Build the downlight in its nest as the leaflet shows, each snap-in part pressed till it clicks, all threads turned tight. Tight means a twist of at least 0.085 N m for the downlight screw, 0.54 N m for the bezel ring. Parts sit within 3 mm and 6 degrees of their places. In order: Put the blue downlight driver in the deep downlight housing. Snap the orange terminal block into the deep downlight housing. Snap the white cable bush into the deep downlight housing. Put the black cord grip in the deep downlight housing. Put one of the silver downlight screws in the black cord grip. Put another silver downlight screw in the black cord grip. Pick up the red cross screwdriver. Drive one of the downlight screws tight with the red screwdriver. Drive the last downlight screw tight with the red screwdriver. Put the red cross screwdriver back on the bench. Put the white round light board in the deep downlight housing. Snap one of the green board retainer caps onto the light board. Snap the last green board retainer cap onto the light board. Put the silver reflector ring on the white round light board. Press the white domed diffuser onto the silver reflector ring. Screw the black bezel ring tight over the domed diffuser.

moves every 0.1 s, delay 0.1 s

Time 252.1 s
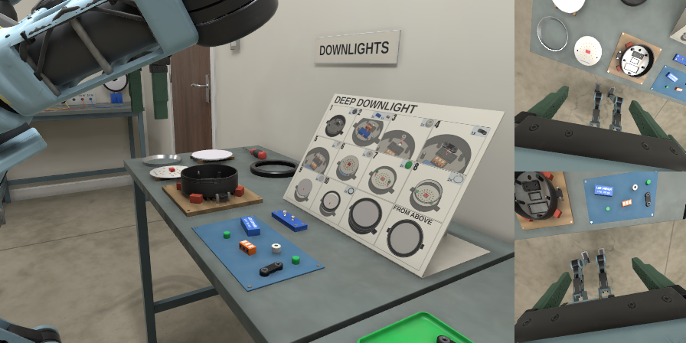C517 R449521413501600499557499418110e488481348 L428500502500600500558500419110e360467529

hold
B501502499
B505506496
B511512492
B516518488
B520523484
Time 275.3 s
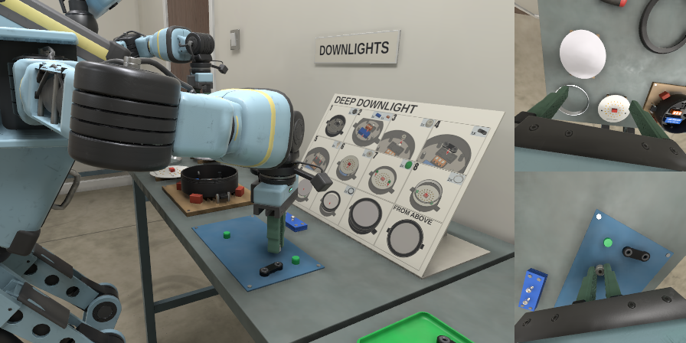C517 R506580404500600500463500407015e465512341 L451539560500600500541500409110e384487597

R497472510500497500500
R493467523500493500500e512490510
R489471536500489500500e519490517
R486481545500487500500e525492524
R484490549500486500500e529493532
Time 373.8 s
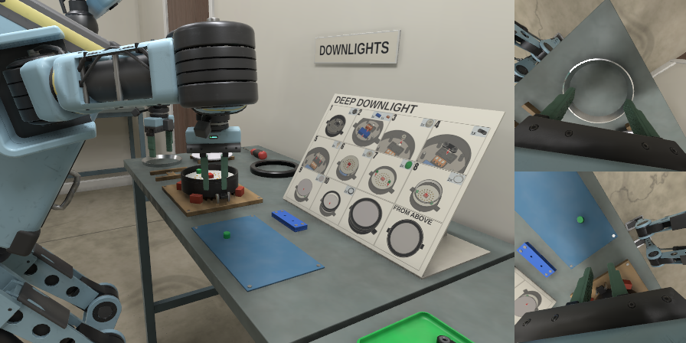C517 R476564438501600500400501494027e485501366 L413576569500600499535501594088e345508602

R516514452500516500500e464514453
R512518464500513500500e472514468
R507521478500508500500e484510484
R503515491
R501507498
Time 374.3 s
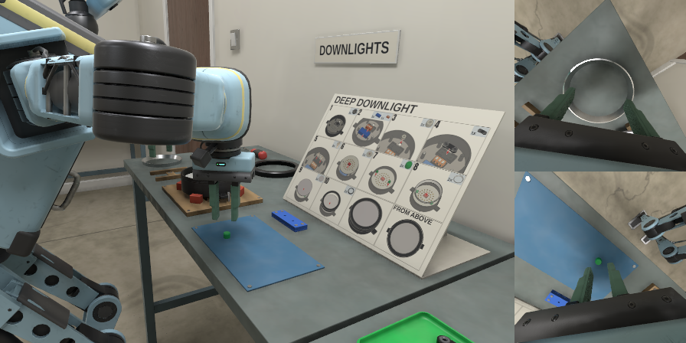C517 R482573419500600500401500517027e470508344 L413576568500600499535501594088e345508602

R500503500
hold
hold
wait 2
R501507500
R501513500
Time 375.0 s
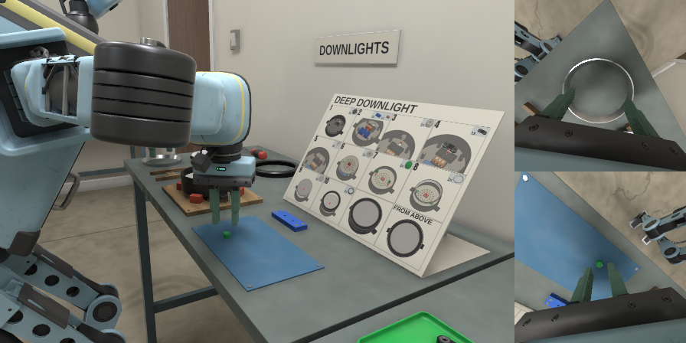C517 R482575419500600500401500517027e469508344 L413576568500600499535501594088e345508602

R501515500
R501513500
R500509500
hold
R500501500
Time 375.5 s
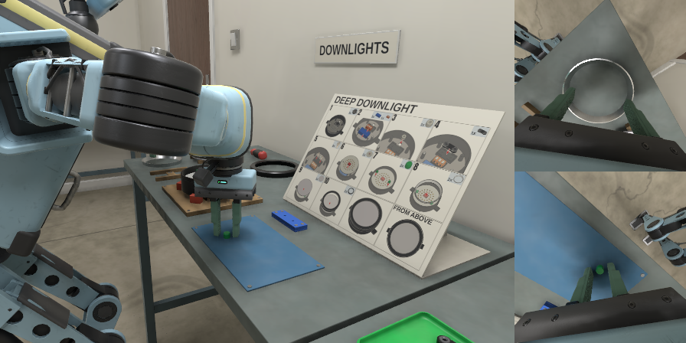C517 R482581419500600500401500517027e470510345 L413576568500600499535501594088e345508602

R500500500500500500473
hold
hold
hold
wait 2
R500498500
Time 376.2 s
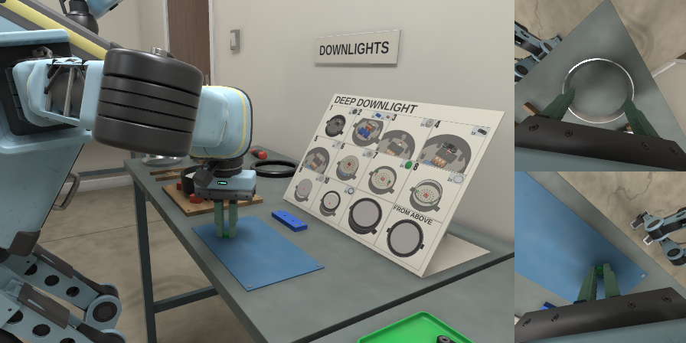C517 R482581419500600500401500517013e470510345 L413576568500600499535501594088e345508602

R500487501
R499475505500499500500
R496467518500496500500
R492465532500492501500
R490473543499489501500e533481540
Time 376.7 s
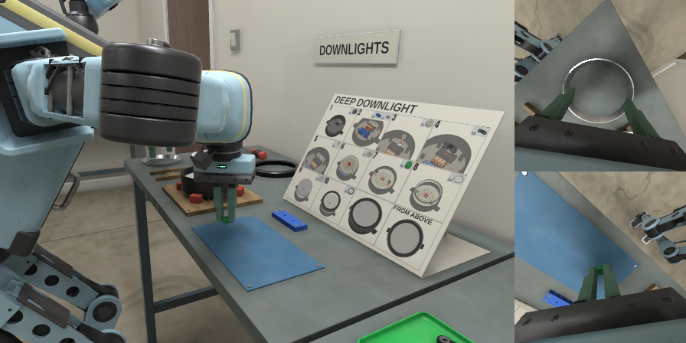C517 R482572422500600501401500514013e472507347 L413576568500600500535501594088e345508602

R488482550500488500500e533480548
R487488553501487500500e531484554
R487491553500486500500e527487558
R487493553501486500500
R487497551501487501500
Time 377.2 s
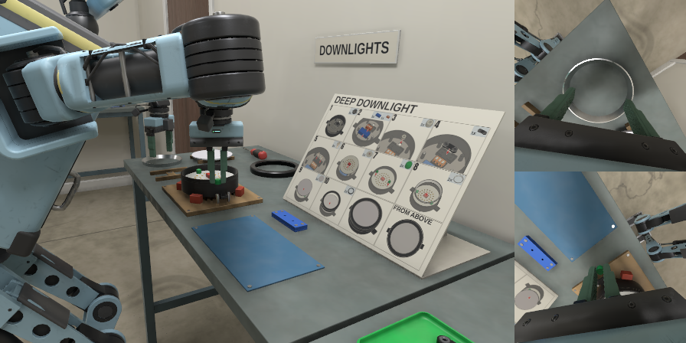C517 R475561448500600499400500491013e488498374 L413576568500600500535500594088e345508602

R489502541501490501500
R493509528500493500500
R497509514501496499500
R499506504
R500503500
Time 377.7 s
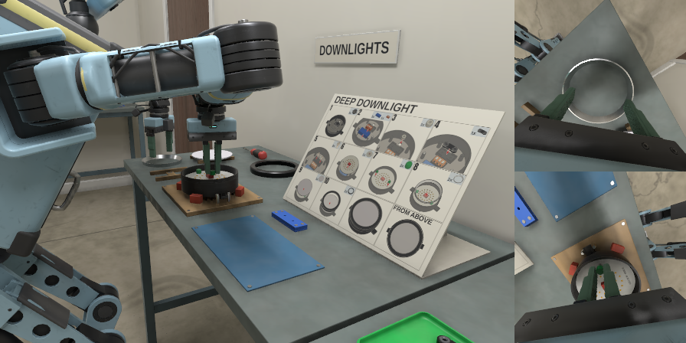C517 R470563467500600500403500474013e494498395 L413576569500600499535501594088e345508602

hold
hold
hold
R500500499
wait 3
R500505501
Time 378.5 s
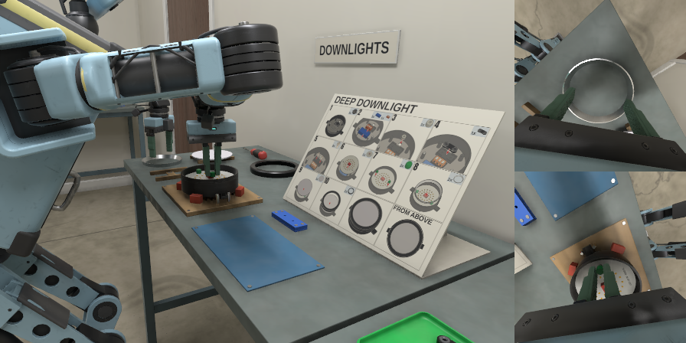C517 R470564467500600500403500474013e494499395 L413576568500600499535501594088e345508602

R500510502
R499512502
R499512501e501504502
R500511500e500502503
R500510500
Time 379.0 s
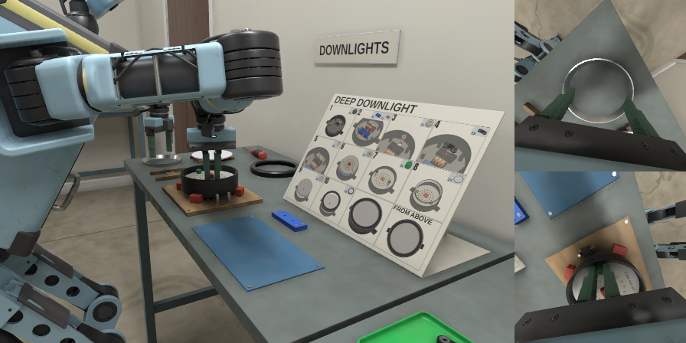C517 R470569468500600500403500474013e494501396 L413576568500600499535501594088e345508602

R500513500
R500517500 L501501500
hold
hold
R500511499
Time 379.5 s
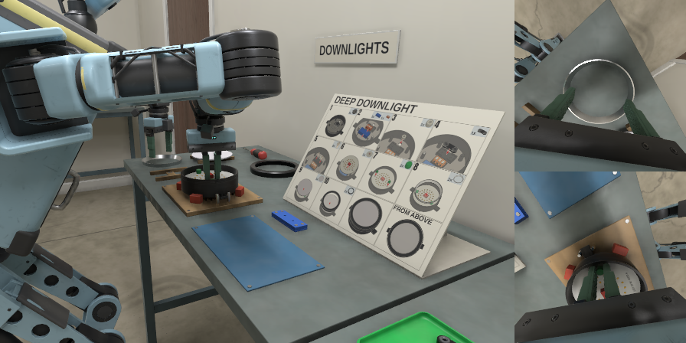C517 R470570468501600501403501474013e494501396 L412576568500600500535501594088e345508602

R500507499
R500503499
R500500499
R500498500
R500496500
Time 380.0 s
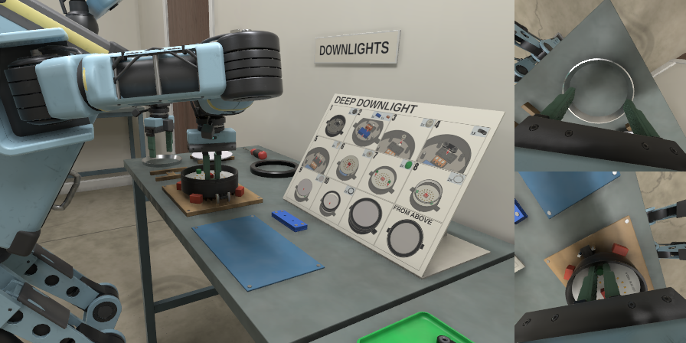C517 R470570468500600500403500474013e494501396 L413576568500600499535501594088e345508602

hold
R500497499
R500497499
hold
hold
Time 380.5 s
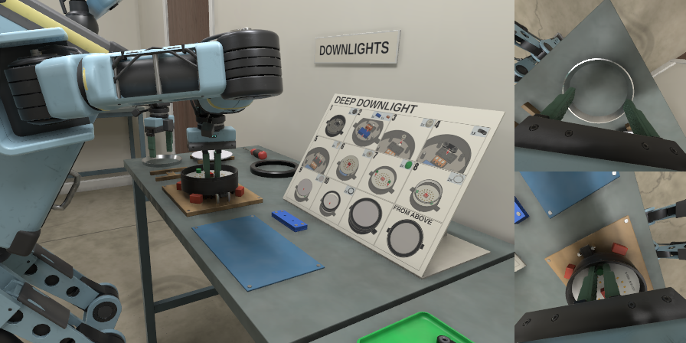C517 R470569468500600500403500474013e494501396 L413576568500600499535501594088e345508602

hold
R501500499
R501502499499500500510
R500502499499500500506
R500499499 L500501500
R501488498 L501506498
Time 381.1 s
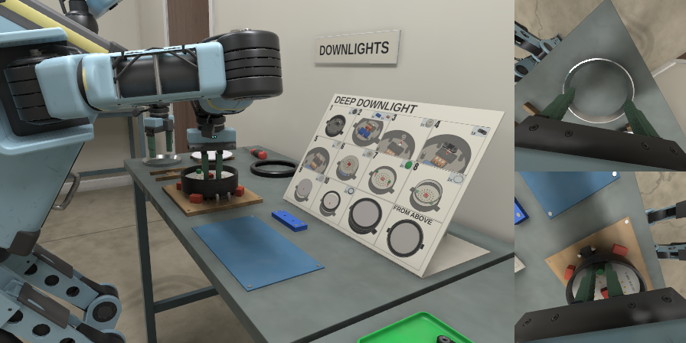C517 R470569468500600500403500474019e494501396 L413576568500600499535501594088e345508602

R503476493 L502511497
R510474478 L501513497
R517480461e489492452 L500512498
R521487451e483496443 L500508499e501504499
R522493448e479502442 L500504500501500499522e499506499
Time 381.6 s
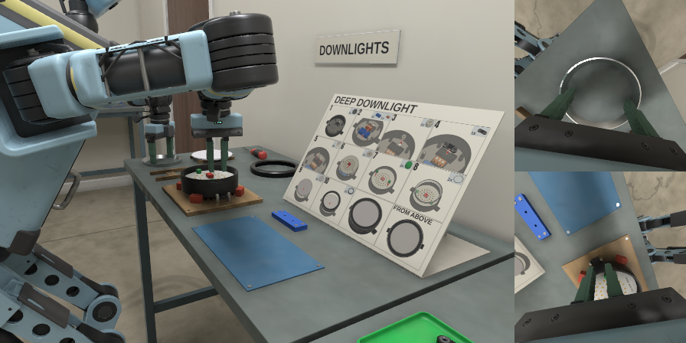C517 R475558456500600500403500474019e492497384 L413582567500600499535501594088e348508602

R521496448e475507443 L500501500
R522495449 L500497500500500500500
R522496449 L500487500
R522496448 L501474499
R521496448 L504463494500501500500
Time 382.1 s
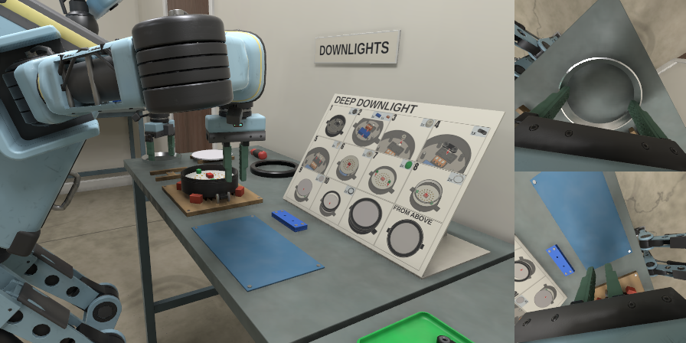C517 R487556428500600501403500474019e478501354 L413579567500600500535500594106e347509602

R521497450 L508457487500503500500
R518497458 L516464475500506500500
R514498468 L523477463500509501500e551476502
R508499483 L527489456500510501500e562473498
L528495454500510500500e565477492
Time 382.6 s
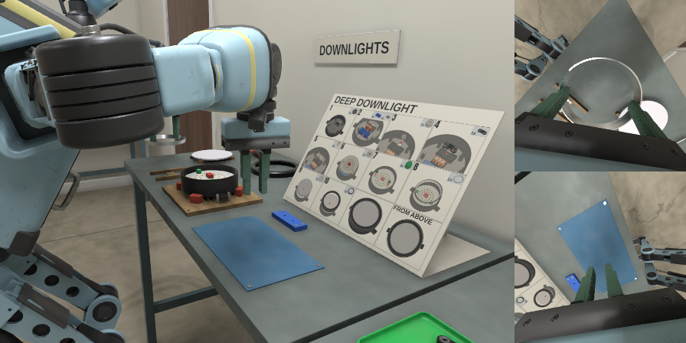C517 R497554406500600501403500474019e462506338 L421561554500600500545500589106e359501603

R500500500499500499500 L528499454499510500500e563481487
L528499454499511500500
L528499454500511500500
L528499453499511499500
L528499454499511499500e552492468
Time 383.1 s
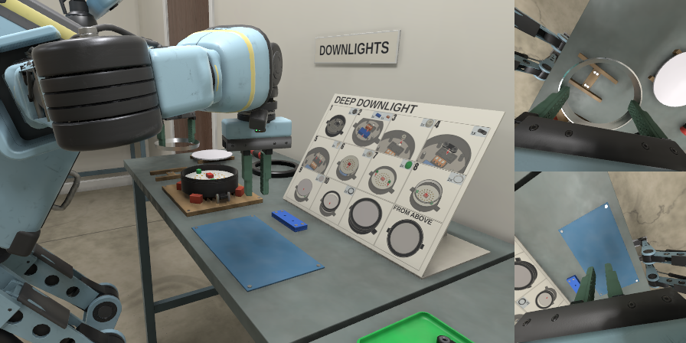C517 R497554406500600500403500474019e462506338 L437560530499600501562500579106e394491595

L528498454500510500500
L527498454500510500500
L527499454499511500500
L528499454499511499500e536500461
L528499454500511499500e533499458
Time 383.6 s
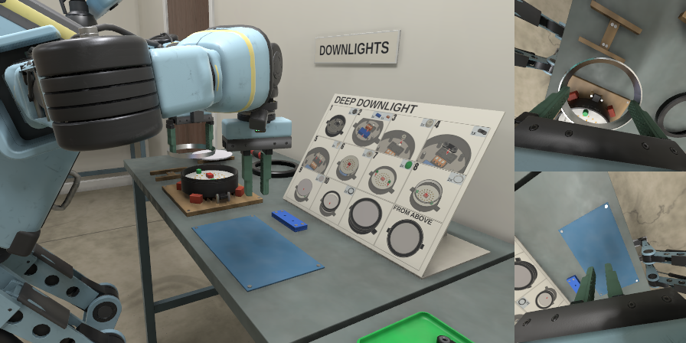C517 R497554406500600500403500474019e462506338 L452559505499600500576500565106e420489576

L528500454500510499500e530503457
L526504457500510500500e526508459
L520510467499508500500e519509467
L514514478499505499500
L507511490
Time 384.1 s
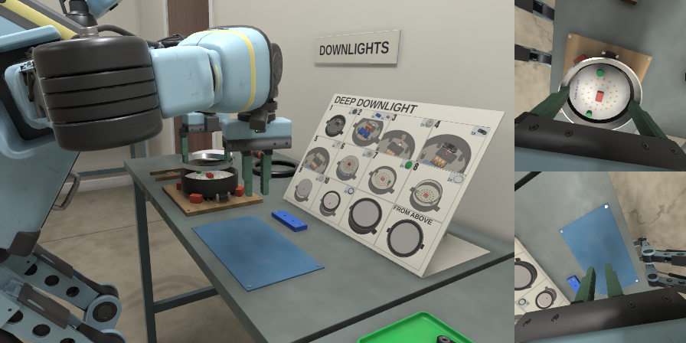C517 R497554406500600500403500474019e462506338 L466562483499600500586501551106e436492553

L502506498
L500503501500500500500
hold
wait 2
L500500500
hold
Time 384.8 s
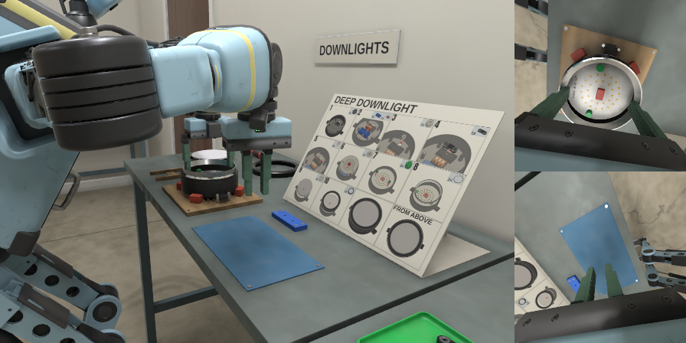C517 R497554406500600500403500474019e462506338 L467565482500600500587500550106e438494551

hold
L500504499
L501509499
L501511500
L500509500
L499507500
L500504500
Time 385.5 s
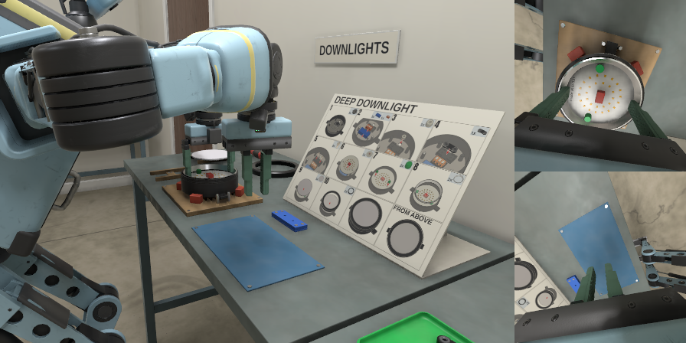C517 R497554406500600500403500474019e462506338 L467569481500600500587500550106e438496550

hold
hold
L500501500500500500490
L500501500500500500490
L500501500500500500490
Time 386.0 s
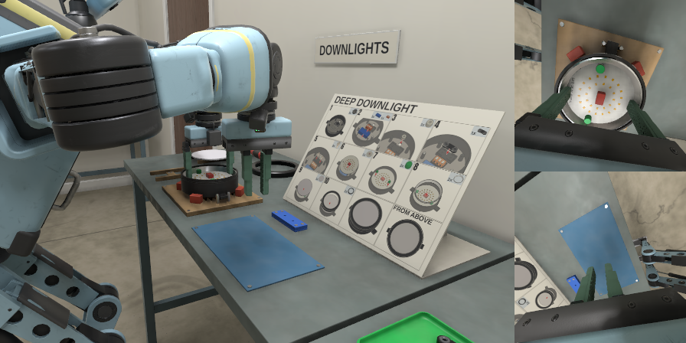C517 R497554406500600500403500474019e462506338 L467569481500600500587500550096e438496550

hold
hold
hold
L500496500
L500489500
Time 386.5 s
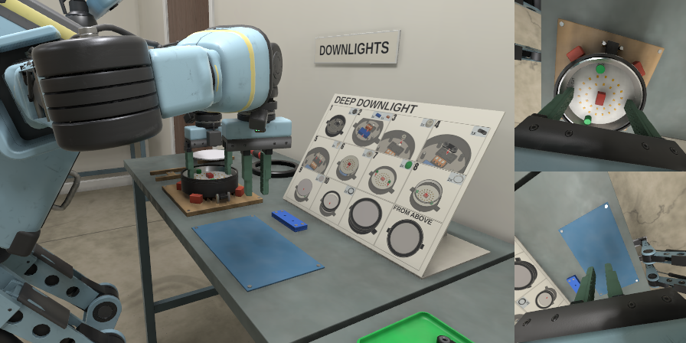C517 R497554406500600500403500474019e462506338 L467570481500600500587500550092e438497550

L500479500
L500471501
L500471500
L500477500
L500485500
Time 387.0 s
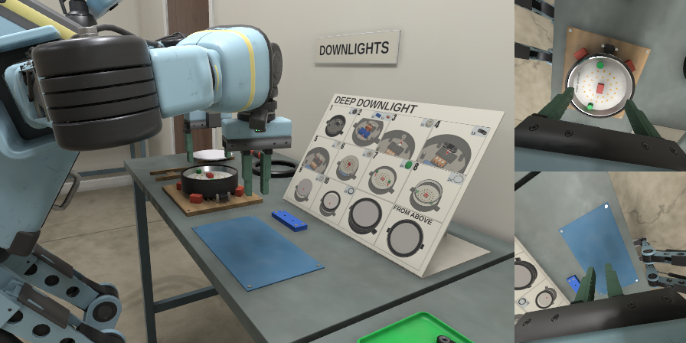C517 R497554406500600500403500474019e462506338 L467557481501600500587500550092e437491551

L500493500
hold
hold
hold
B500503503
B501508507
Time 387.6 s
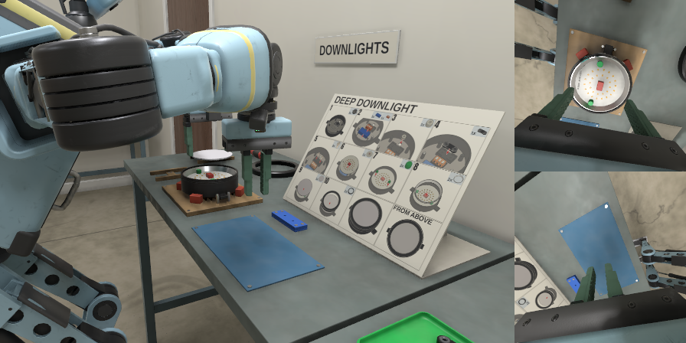C517 R497554406500600500404500474019e462506338 L467554481500600500587500550092e436489551

B502514513
B503520518
B503526522
B503530525
B503532528
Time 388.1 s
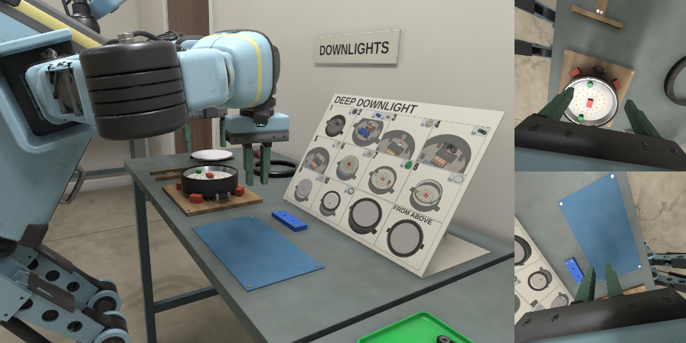C517 R497554423500600500405500468019e465506351 L462554497500600500583500555092e429489563

B504534530
B504535531
B504535531
B504534531
B503533529
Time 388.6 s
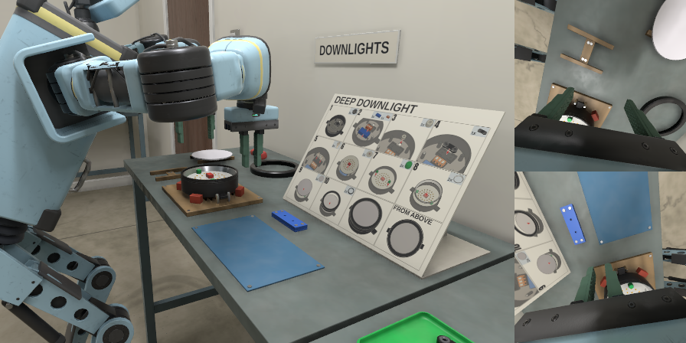C517 R493554456500600500410500457019e470506380 L450554525500600500577500564092e410489586

B503530526
B503525522
B503520518
B502515514
B501510509
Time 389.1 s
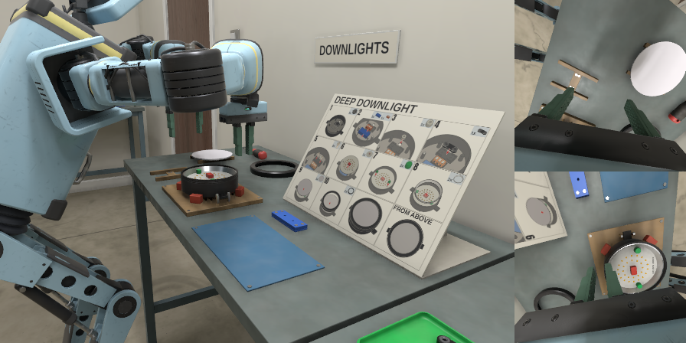C517 R488554481500600500414500449019e472506404 L439554546500600500571500571092e393489604

hold
hold
hold
hold
hold
